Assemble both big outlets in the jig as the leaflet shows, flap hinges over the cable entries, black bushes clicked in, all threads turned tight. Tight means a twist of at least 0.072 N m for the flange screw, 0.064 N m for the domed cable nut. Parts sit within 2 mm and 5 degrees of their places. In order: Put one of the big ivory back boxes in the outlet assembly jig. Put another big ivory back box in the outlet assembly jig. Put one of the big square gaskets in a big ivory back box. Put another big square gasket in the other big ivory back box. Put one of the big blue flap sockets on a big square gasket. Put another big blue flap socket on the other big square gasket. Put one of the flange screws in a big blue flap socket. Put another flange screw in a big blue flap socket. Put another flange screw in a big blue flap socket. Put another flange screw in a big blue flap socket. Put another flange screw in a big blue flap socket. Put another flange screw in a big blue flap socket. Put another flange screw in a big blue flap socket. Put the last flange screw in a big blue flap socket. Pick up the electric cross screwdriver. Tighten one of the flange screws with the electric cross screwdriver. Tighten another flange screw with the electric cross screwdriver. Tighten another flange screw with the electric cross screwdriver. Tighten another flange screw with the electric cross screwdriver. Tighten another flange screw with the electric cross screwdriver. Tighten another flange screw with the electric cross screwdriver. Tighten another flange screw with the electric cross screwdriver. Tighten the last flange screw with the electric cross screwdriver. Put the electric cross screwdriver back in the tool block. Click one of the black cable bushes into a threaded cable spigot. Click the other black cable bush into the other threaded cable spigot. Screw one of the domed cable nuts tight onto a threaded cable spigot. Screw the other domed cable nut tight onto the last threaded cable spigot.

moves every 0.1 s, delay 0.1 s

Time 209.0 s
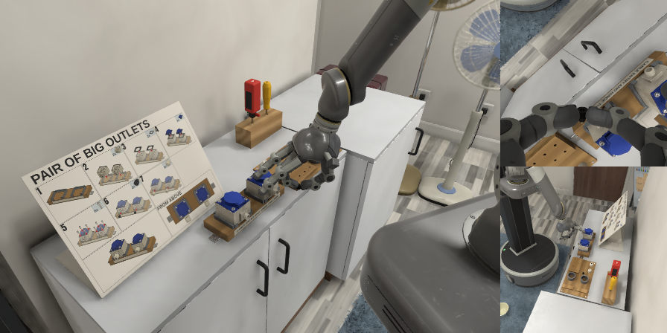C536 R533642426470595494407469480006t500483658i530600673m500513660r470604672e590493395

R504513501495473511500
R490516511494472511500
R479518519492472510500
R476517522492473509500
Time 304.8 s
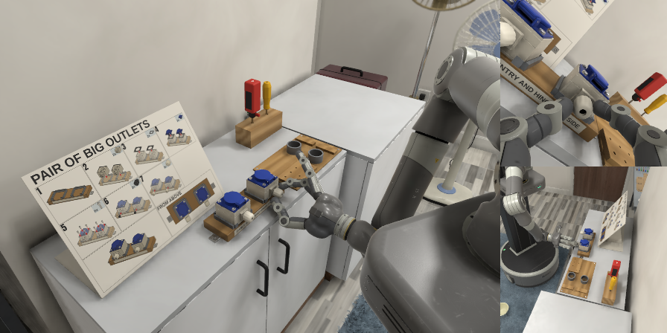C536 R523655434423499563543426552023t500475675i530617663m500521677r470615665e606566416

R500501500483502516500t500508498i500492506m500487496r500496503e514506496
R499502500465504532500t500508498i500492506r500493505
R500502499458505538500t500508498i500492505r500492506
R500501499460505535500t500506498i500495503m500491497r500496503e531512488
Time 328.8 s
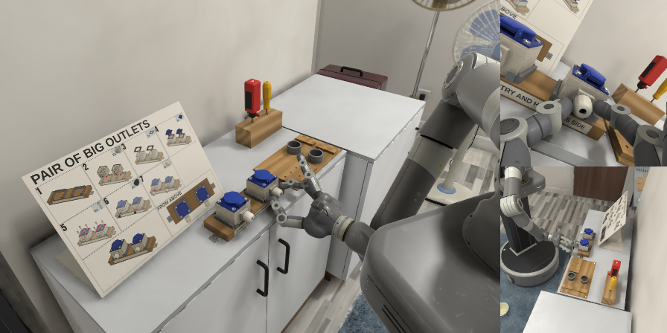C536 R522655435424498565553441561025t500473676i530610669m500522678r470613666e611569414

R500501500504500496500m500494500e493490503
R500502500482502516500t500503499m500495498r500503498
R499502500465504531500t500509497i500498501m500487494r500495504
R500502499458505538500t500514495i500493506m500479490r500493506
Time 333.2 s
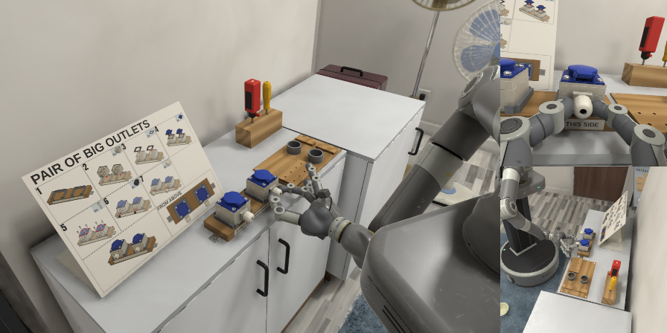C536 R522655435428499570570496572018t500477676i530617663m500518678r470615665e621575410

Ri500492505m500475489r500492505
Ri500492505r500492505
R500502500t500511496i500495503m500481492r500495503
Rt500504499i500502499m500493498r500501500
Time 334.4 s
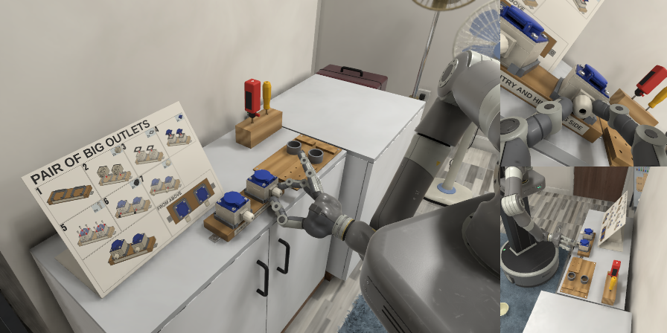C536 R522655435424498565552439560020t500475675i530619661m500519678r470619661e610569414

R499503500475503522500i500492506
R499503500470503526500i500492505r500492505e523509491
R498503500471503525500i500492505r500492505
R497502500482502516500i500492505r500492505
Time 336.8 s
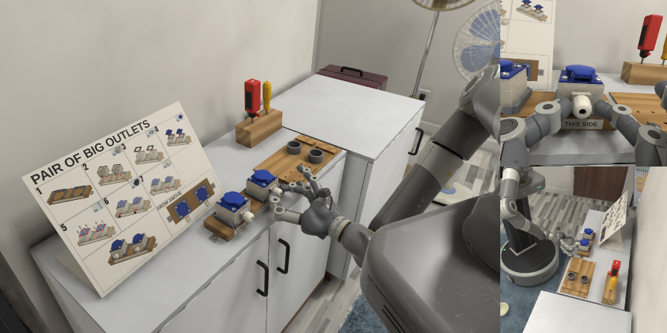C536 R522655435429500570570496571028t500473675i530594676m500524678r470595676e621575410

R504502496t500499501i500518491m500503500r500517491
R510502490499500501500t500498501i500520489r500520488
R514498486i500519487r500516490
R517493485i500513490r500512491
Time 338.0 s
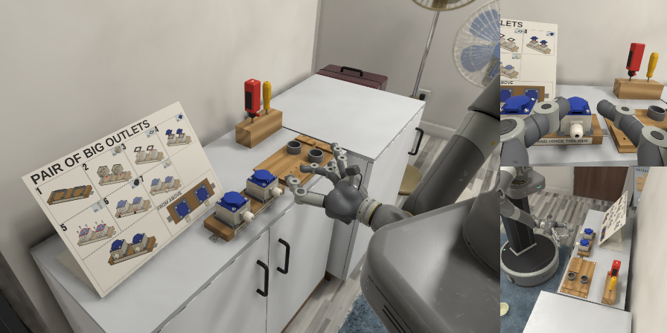C536 R533631426429500570570497571033t500470676i530624657m500527678r470624657e632554407

R500500500
hold
hold
hold
hold
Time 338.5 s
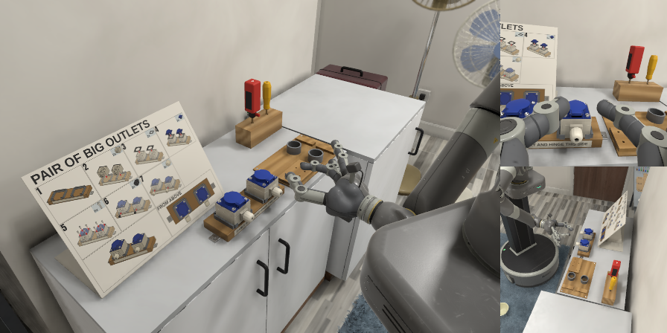C536 R533630426429500570570497571033t500470676i530624657m500527678r470624657e633552406

hold
hold
hold
R500501500500500499500
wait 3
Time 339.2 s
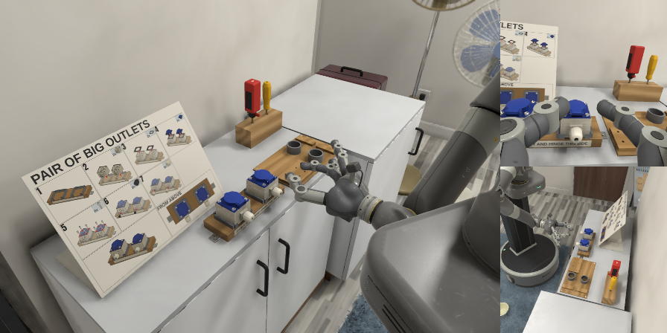C536 R533630426429500570570496571033t500470676i530624657m500527678r470624657e632552406

hold
hold
hold
hold
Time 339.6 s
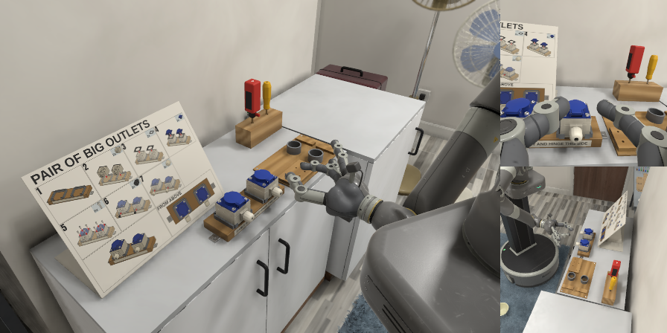C536 R533630426429500570570496571033t500470676i530624657m500527678r470624657e632552406

done
